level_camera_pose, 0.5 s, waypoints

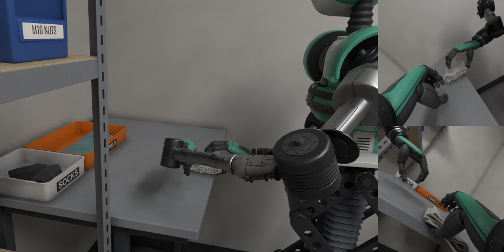R 107 435 995, -77 62 14, -61 -79 10, 63, tips 15 7 124, 21 85 125, 4 86 126, -13 86 121, -27 85 110. L 22 399 875, 8 87 49, -16 50 -85, 25, tips 15 -27 124, 21 -67 125, 4 -67 125, -13 -68 121, -28 -70 110. Base. Camera 470, 2 29 96, 100 -5 0
R527609499423562514439421510063t500500500i500500500m500500500r500500500l500500500 L505600469508587549484550415025t500500500i500500500m500500500r500500500l500500500 B500500500

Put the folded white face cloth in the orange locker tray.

R526609499445583511419444515048t500508500i500493500m500493500r500492500l499496499 L505600469508587549484550415026t499500500
